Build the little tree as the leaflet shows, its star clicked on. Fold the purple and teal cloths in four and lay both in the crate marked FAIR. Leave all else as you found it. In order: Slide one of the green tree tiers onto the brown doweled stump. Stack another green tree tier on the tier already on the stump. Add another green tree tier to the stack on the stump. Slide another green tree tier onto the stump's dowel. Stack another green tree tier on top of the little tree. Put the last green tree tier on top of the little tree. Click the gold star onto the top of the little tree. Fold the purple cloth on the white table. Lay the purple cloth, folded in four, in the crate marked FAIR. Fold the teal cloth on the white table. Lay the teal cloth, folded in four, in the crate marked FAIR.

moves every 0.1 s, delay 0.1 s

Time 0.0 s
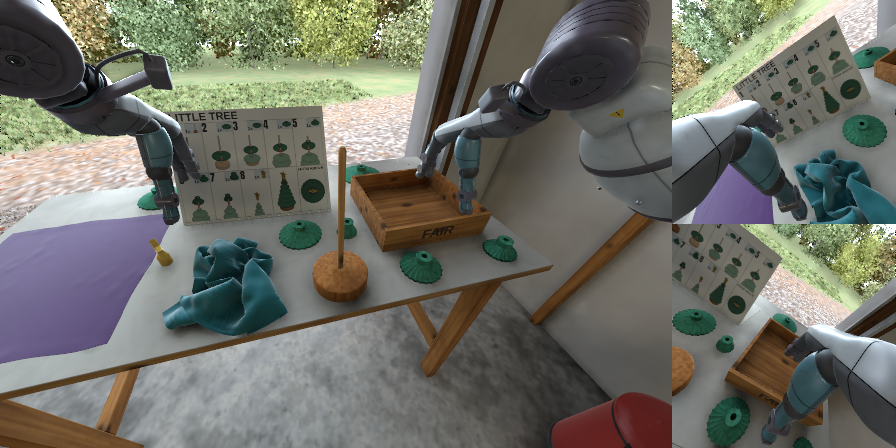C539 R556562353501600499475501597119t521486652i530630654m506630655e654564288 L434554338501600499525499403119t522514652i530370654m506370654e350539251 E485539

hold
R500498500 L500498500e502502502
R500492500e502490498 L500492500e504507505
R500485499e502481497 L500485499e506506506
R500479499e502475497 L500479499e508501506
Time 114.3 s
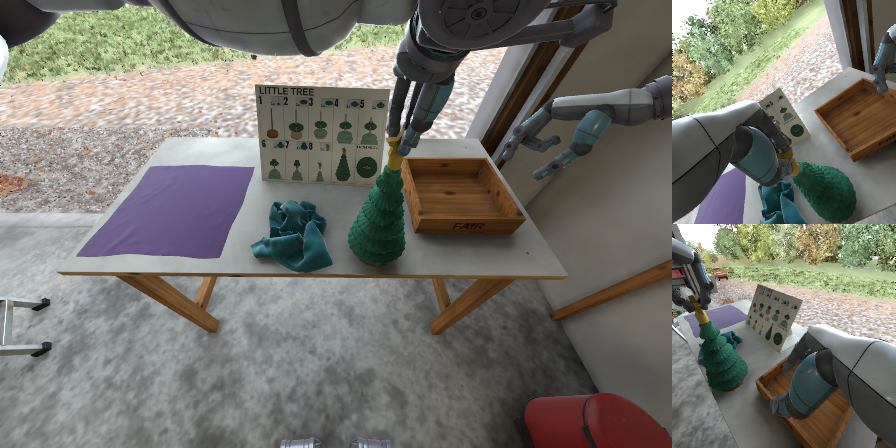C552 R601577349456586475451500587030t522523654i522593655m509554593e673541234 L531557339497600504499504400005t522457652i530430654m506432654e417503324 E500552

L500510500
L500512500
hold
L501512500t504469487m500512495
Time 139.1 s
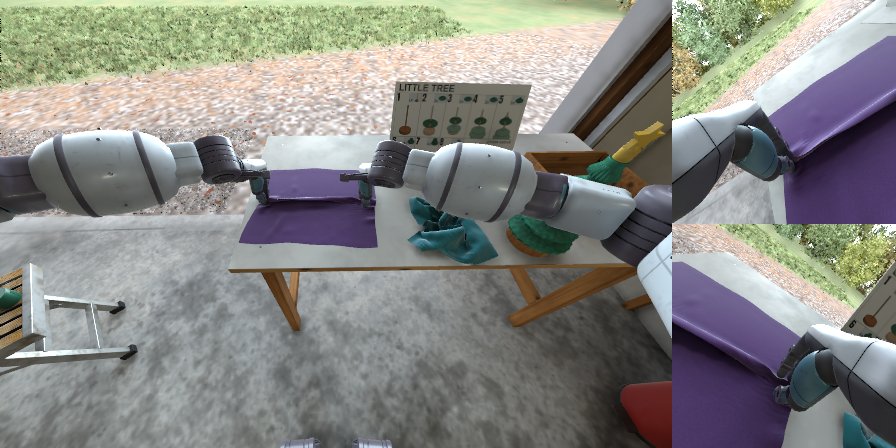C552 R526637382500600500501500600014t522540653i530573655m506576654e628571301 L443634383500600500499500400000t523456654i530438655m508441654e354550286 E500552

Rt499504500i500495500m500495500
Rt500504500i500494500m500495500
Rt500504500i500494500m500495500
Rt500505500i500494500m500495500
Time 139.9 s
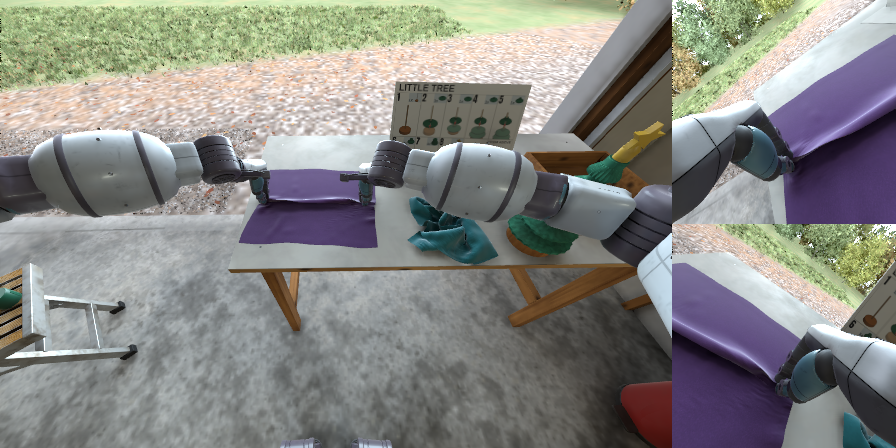C552 R526637382500600500501500600000t521549654i530563655m506563655e628571302 L443634383500600500499500400000t523456654i530438655m508441654e354550286 E500552

R500495500t501510497i499493498m500498499
R501493500t503524491i499484493m501494496
R501494500t505535484i498475489m501490494
R500496500t506536482i498476488
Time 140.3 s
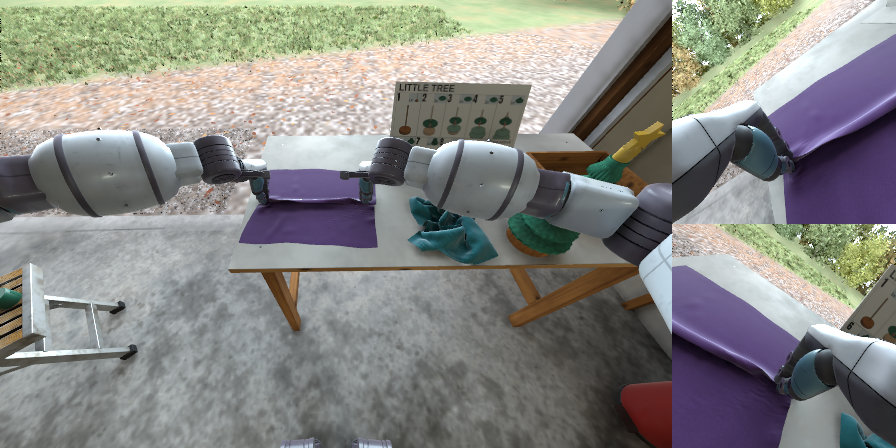C552 R526635382500600500501500600000t519551654i531560654m506561653e629570302 L443634383500600500499500400000t523456654i530438655m508441654e354550286 E500552

Rt506536483i497478489
Rm501491495
hold
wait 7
R500495500 L500495499
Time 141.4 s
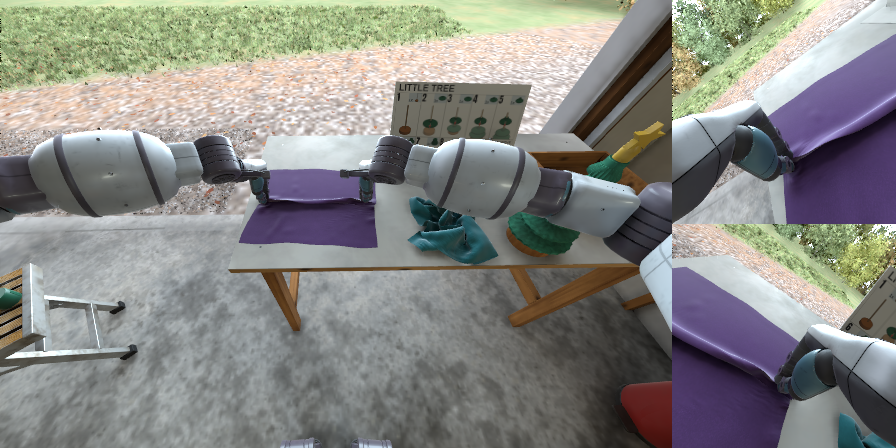C552 R526634382500600500501500600000t519553653i530561654m506561653e628570302 L443634383500600500499500400000t523456654i530438655m508441654e354550286 E500552

R500489500 L500489499
R500481500 L500482500e498490499
R500477499 L500479500e498488499
R500478500 L500480500e498490499
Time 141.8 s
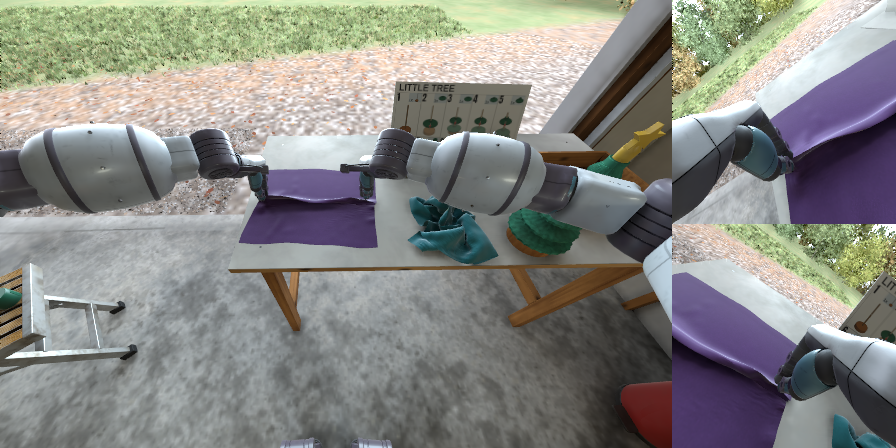C552 R526628382500600500501500600000t519553653i530561654m506561653e629568302 L443628383500600501499501400000t523456654i530438655m508441654e353547285 E500552

R500484500t502498500i500504500m499504501 L500485500e499495499
R500493500 L500493500e499498499
Rt501498500m499504501 Le500498500
Rt502508497i500495498m500499499
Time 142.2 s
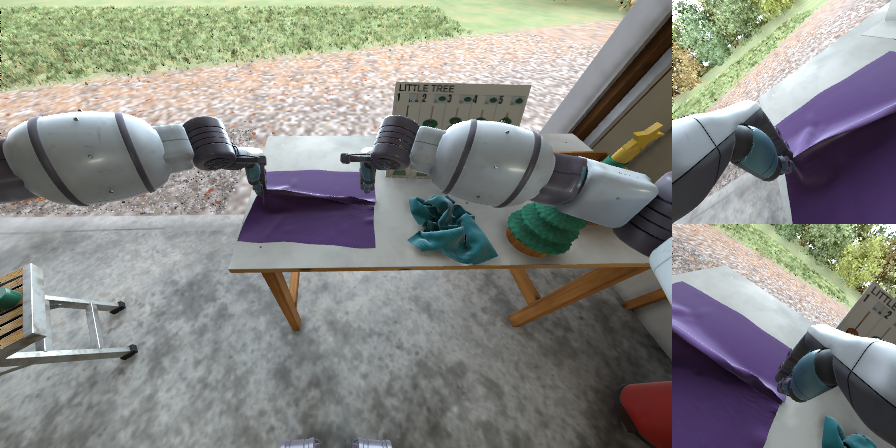C552 R526624382500600500501500600000t520551653i530565655m505565654e629566302 L443624383500600500499500400000t523456654i530438655m508441654e353545285 E500552

R500500500t501504499i500497500m500499500
Rt501502499i500498500
hold
Ri500499499
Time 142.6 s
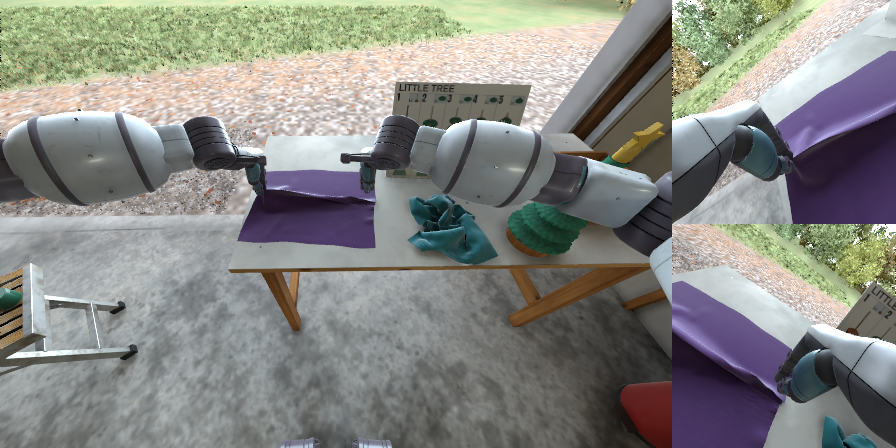C552 R526624382500600500501500600000t520551652i531564655m505564654e629566303 L443624383500600500499500400000t523456654i530438655m508441654e353545285 E500552

Ri500499499
hold
Rt501497500i500504500m500505500
R499502499t501485501i500514501m500514501
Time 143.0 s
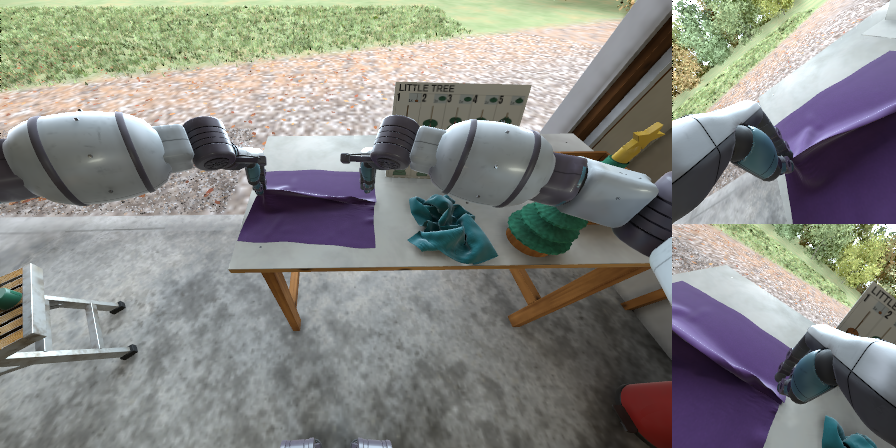C552 R526624382500600500501500600000t520550652i531567654m505567654e629566303 L443624383500600500499500400000t523456654i530438655m508441654e353545285 E500552

R498503499t501478501i501521501m500518500
R498504499i500517500m500515500
R498504499m500509500
R498505499i499503500
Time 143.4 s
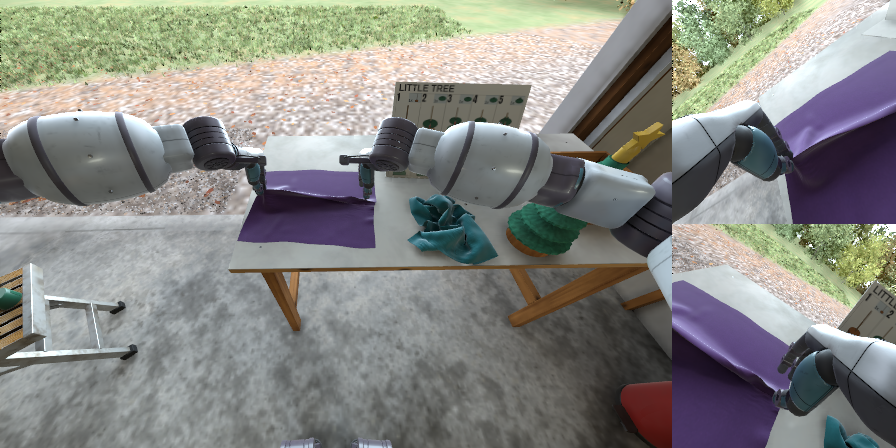C552 R525626381500600500501500600036t521530653i531586655m505585655e629566303 L443624383500600500499500400000t523456654i530438655m508441654e353545285 E500552

R498505498t501500500i499500500
R498505498
R498505498
R498505499
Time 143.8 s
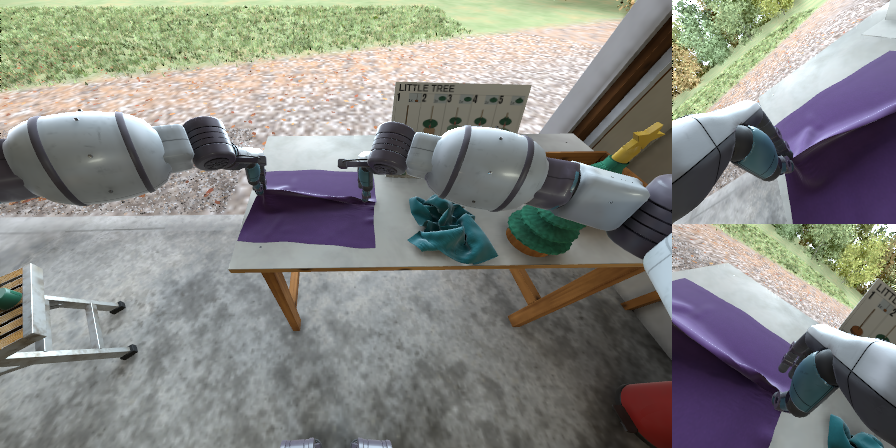C552 R524627381500600500501500600036t521530653i530586655m505586655e628568303 L443624383500600500499500400000t523456654i530438655m508441654e353545285 E500552

R499506499501500500500
R499508499
R499514499
R499519500e498506500
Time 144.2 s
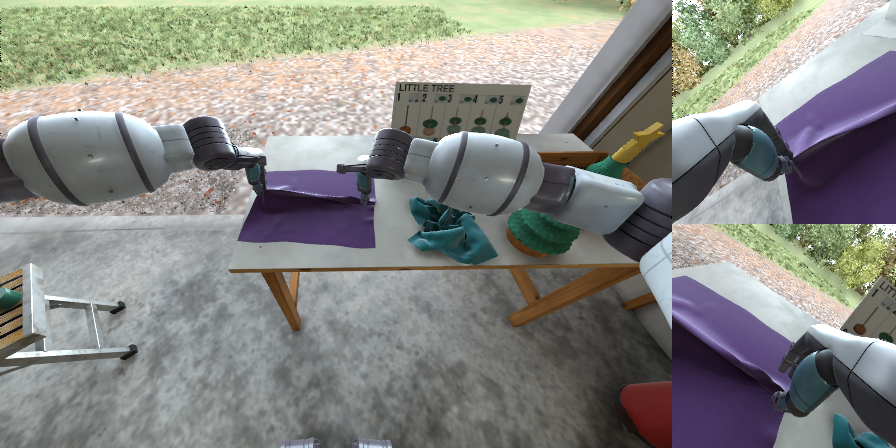C552 R524631381500600501501499600036t521530653i530586655m505586655e628570302 L443624383500600500499500400000t523456654i530438655m508441654e353545285 E500552

R499522500e497507500
R500519500e498507499
R500514500e498506499
R500509500
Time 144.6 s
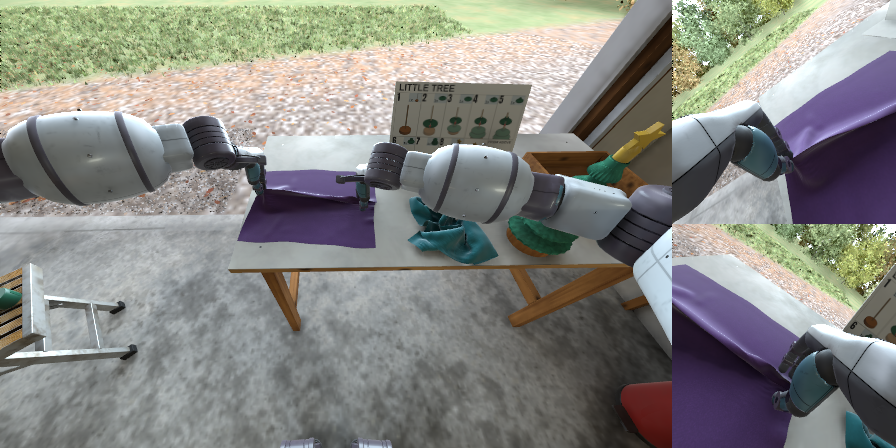C552 R524638381500600501501499600036t521529653i530586655m505586655e627572302 L443624383500600500499500400000t523456654i530438655m508441654e353545285 E500552

R500506500
hold
hold
Rt501501501i500497500m500497500
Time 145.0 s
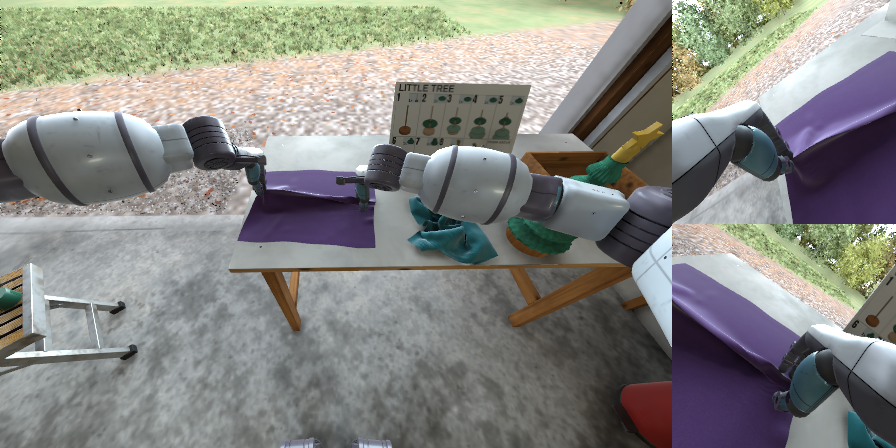C552 R524638381500600501501499600036t521530653i530586655m505586655e627572302 L443624383500600501499501400000t523456654i530438655m508441654e353545285 E500552

Rt500505500i500494500m500494500
Ri500494500
Rt501506500i500494500m500494500
Rt501506500i500494500m500494500
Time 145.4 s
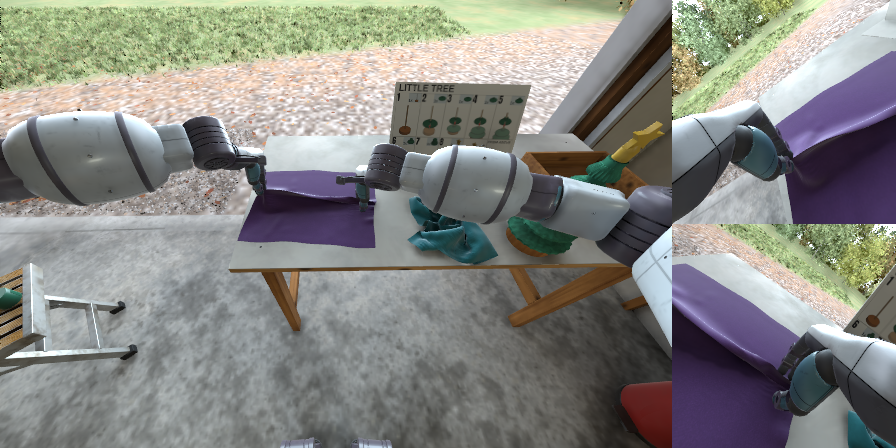C552 R524638381500600500501500600027t520531654i530578655m505578655e627572302 L443624383500600501499501400000t523456654i530438655m508441654e353545285 E500552

Rt501506500i500494500m500494500
Rt501508499i500493499m500494499
Rt501509499i500493499m500494499
Rt501509499i500494500m500495500
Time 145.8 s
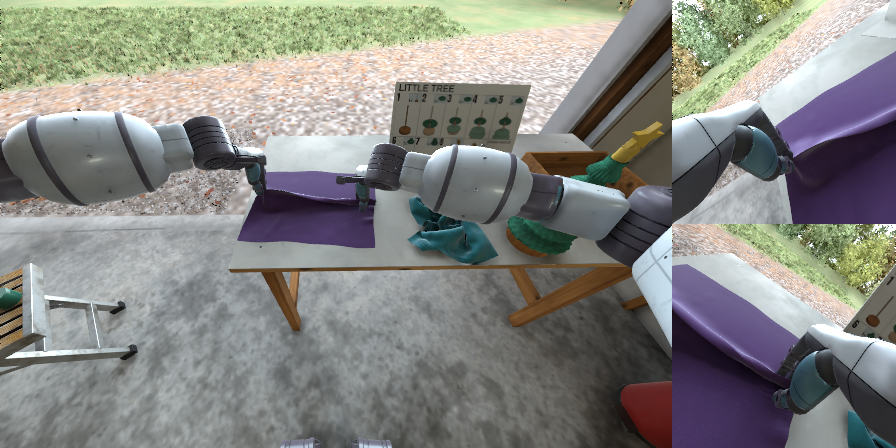C552 R524638380500600500501500600016t521534654i530570654m505570654e627572303 L443624383500600501499501400000t523456654i530438655m508441654e353545285 E500552

Rt501509499i500496500m500495500
Rt501509499i500495500m500495500
Rt501509499i500495500m500495500
Rt500508499i500495500m500495500
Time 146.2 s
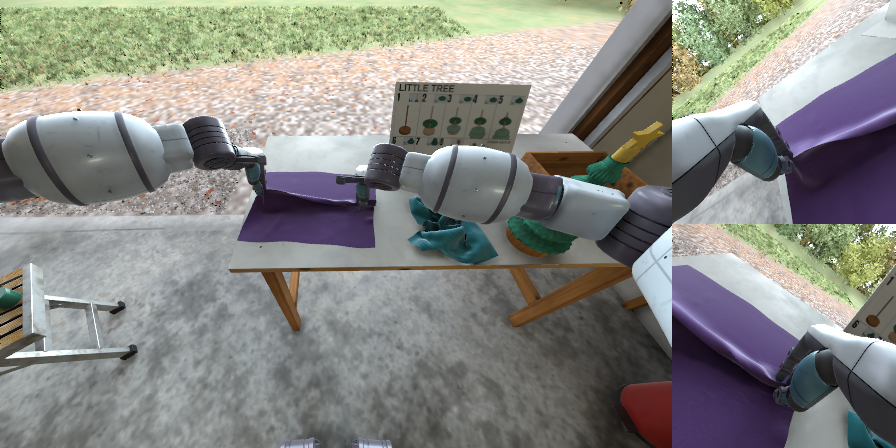C552 R524638381500600500501500600007t521538654i530565655m505565655e627572302 L443624383500600501499501400000t523456654i530438655m508441654e353545285 E500552

Rt500509499i500495499m500495500
hold
Rt500505499m501499500
Rt502518495i499491497m501495498
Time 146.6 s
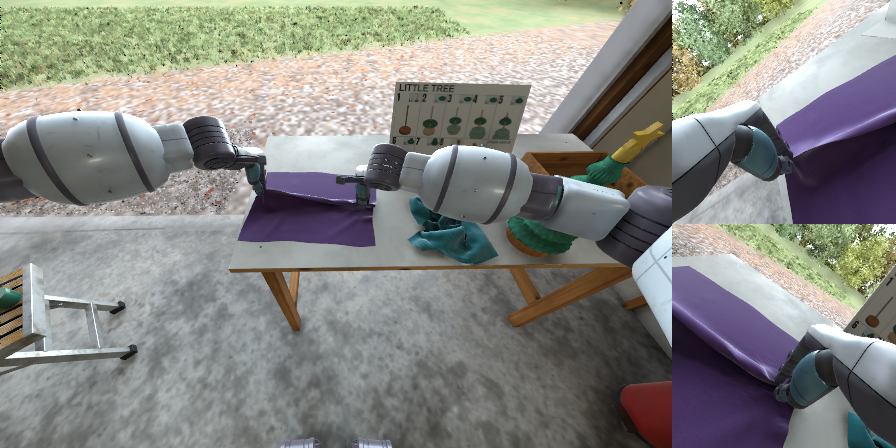C552 R524638381500600501501499600001t521540654i530561654m506562655e627572302 L443624383500600501499501400000t523456654i530438655m508441654e353545285 E500552

Rt503531489i498483493m501491495
Rt505539484i498477489m501488493
Rm501489494
R501505500i494482490
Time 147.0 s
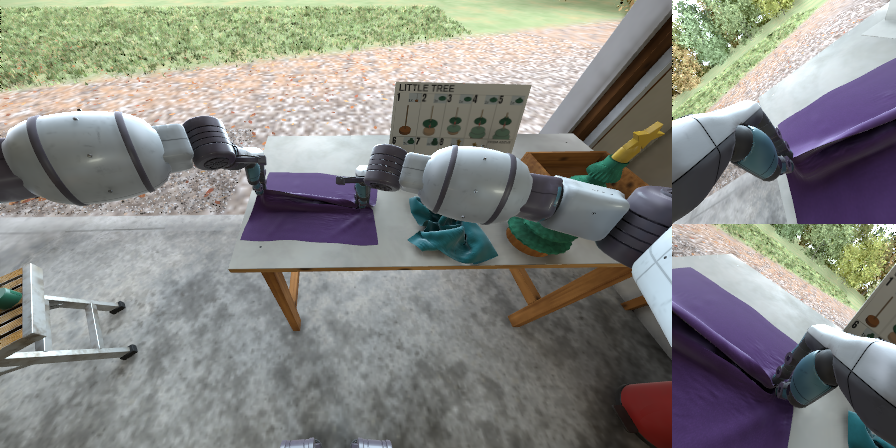C552 R523638381500600501501499600000t519545653i531559654m505558653e627572302 L443624383500600501499501400000t523456654i530438655m508441654e353545285 E500552

R502501500i497479489
R502495500t507535485
R501486500
R500478500t507535485
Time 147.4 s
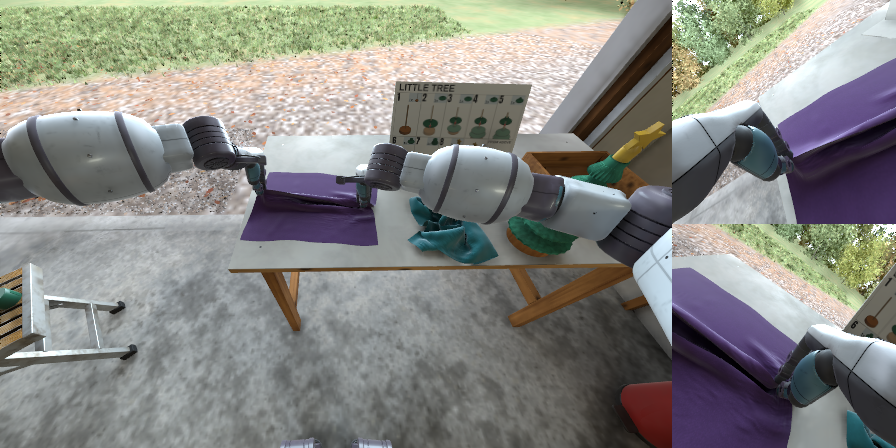C552 R524636380500600501501499600000t518546653i530560654m504558653e627571302 L443624383500600500499500400000t523456654i530438655m508441654e353545285 E500552

R500473500
R501475500e502486503
R500480500
R500485500
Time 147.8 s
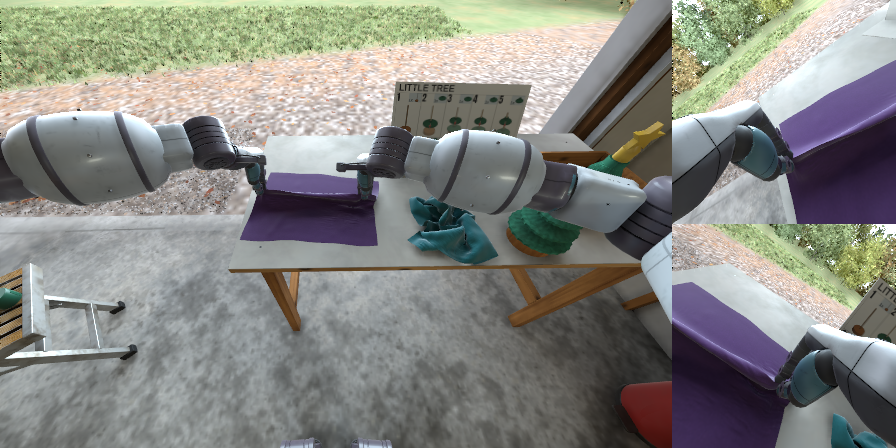C552 R524626381500600501501499600000t518546653i530561654m504558653e628567303 L443624383500600501499501400000t523456654i530438655m508441654e353545285 E500552

R500493499
hold
R500499500
hold
